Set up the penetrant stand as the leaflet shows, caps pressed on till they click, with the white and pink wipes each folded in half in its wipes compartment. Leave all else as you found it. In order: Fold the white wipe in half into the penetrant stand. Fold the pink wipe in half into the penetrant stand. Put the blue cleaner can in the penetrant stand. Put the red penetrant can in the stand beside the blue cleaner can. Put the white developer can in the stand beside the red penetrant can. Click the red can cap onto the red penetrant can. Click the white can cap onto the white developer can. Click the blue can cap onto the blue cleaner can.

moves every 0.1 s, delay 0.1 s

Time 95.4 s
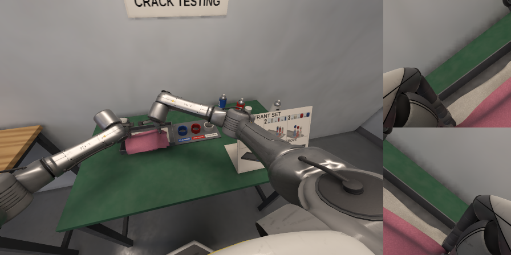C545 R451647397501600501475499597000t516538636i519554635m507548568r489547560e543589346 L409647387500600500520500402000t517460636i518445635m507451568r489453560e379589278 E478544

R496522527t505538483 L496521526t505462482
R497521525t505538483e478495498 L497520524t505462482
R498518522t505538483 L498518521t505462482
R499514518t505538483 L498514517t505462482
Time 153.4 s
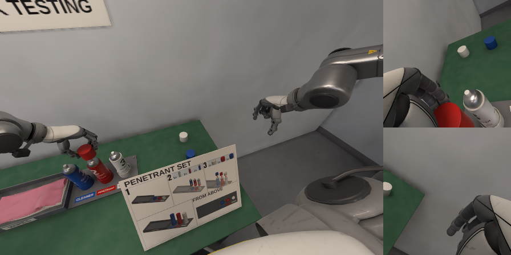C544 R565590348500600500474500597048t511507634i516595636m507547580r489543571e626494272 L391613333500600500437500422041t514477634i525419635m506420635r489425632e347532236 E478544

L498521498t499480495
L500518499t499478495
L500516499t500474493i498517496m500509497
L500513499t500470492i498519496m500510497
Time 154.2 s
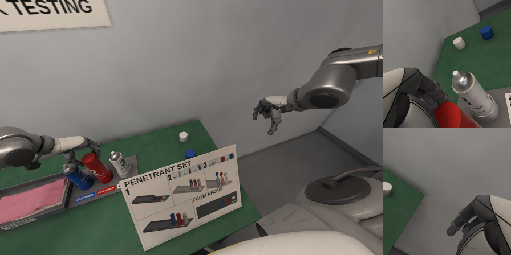C544 R565590348500600500474500597048t511507634i516595636m507547580r489543571e626494272 L389626332500600501437501422043t514479634i525419635m506420635r489425632e346539238 E478544

Lt503468491i498520496
Lt503468491
Lt503468491
Lt503468491
L499506497t503468491
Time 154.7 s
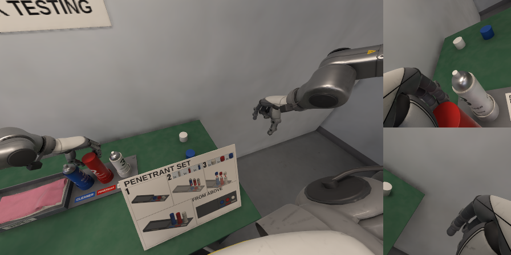C544 R565590348500600500474500597048t511507634i516595636m507547580r489543571e625495273 L389627333500600501437501422043t514479634i525419635m506421635r489425632e346539240 E478544

L499500497t503468491
L499495497t503468491
L499491497t503468491
L500489498t503468491
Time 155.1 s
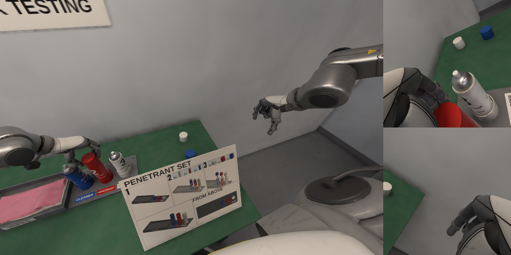C544 R565590348500600500474500597048t511507634i516595636m507547580r489543571e626495272 L389626332500600500437500422043t514478634i525418635m506420635r489425632e347538238 E478544

Lt503468490
L501496498t503468490
Lt503468491
Lt503469491
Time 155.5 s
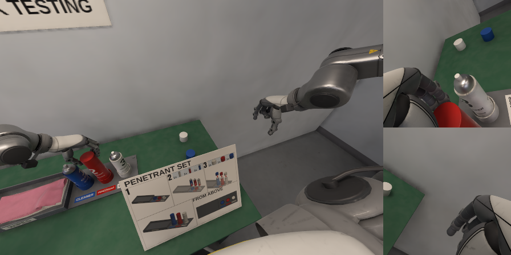C544 R565590348500600500474500597048t511507634i516595636m507547580r489543571e626494272 L389624332500600501437501422043t514478634i525418635m506420635r489425632e347537237 E478544

Lt503469491
L500502498t503468491
L500505498t503468491
L500506499t503468491
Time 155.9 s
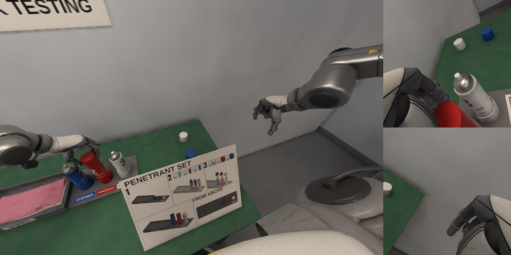C544 R565590348500600500474500597048t511507634i516595636m507547580r489543571e626494272 L389625332500600501437501422043t514478634i525418635m506420635r489425632e347537237 E478544

L500504499t502476494i499516497m500508498
Lt500492499i500505500m500503500
Lt500501500i500499500m500499500
Lr500499500
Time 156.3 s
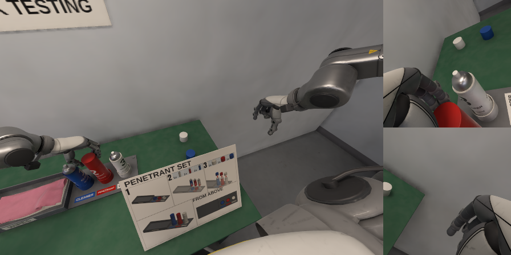C544 R565590348500600500474500597048t511507634i516595636m507547580r489543571e626494272 L389626332500600501437501422045t514480634i526417636m506419636r489425632e347538238 E478544

Li499499500r500498500
L500499499t500501500m500499500
Lt500503500i500498500m500497500r500496500
Lt499508500i500494500m500493500r500492500
Lt499509500i500489500m500490500r500487500
Lt498510500i499488500m500490500r500487500
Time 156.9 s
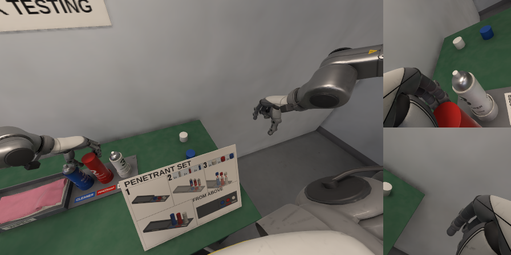C544 R565590348500600500474500597048t511507634i516595636m507547580r489543571e626494272 L389626332500600500437500422053t513483634i525413636m506415636r489420632e347538238 E478544

Lt499507500i500493500m500493500r500488499
Li500498500
Li500502500
Lr500499500
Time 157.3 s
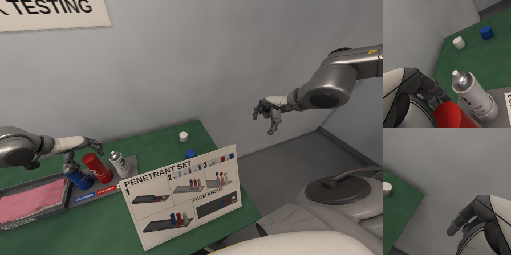C544 R565590348500600500474500597048t511507634i516595636m507547580r489543571e626494272 L389626332500600500437500422073t511493634i525403636m506405635r489405631e347538238 E478544

L501500499
hold
hold
hold
L500488499
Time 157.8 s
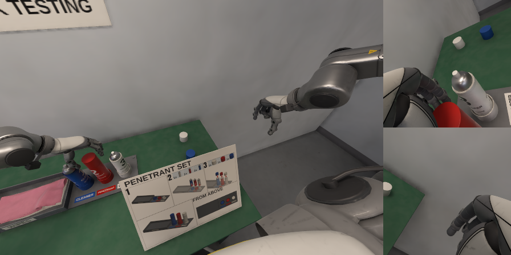C544 R565590348500600500474500597048t511507634i516595636m507547580r489543571e626494272 L389626332500600500437500422073t511494634i525405636m506405635r489404631e347538238 E478544

L502477500
L510470505
L521470512
L534480522e509492529
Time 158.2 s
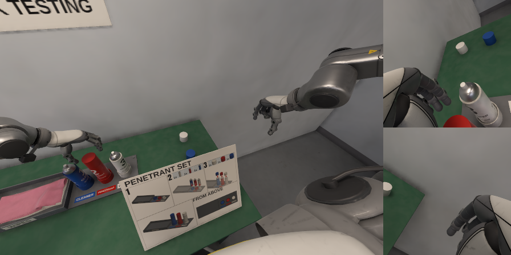C544 R565590348500600500474500597048t511507634i516595636m507547580r489543571e626494272 L392617334500600501437500422073t511494634i525405636m506405635r489404631e347535238 E478544

L544493530
L549498534
L549499533
L549499532
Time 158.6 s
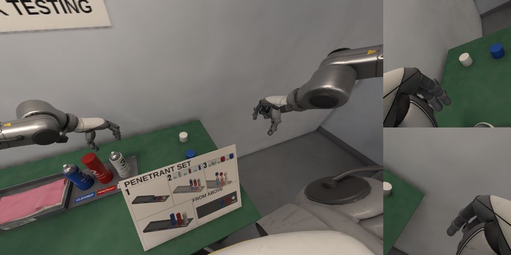C544 R565590348500600500474500597048t511507634i516595636m507547580r489543571e626495272 L411614347500600500437499422073t511494634i525405636m506405635r489404631e352535253 E478544

L549499531e525507545
L549499531
L549499532
L549499533
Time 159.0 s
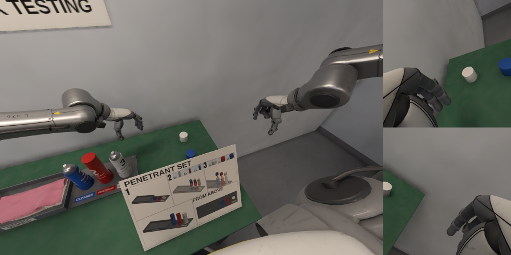C544 R565590348500600500474500597048t511507634i516595636m507547580r489543571e626494271 L432613361500600499437499422073t511494634i525405636m506405635r489404631e363537272 E478544

L548500533
L548504532e541510539
L547508531e544511537
L545516530e546517534
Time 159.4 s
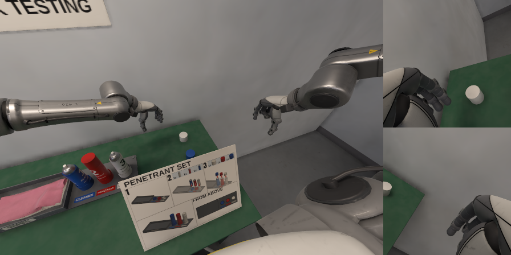C544 R565590348500600500474500597048t511507634i516595636m507547580r489543571e625494271 L453615376500600499437499422073t511494634i525405636m506405635r489404631e378541289 E478544

L543524529
L539532526
L535537524
L529539520
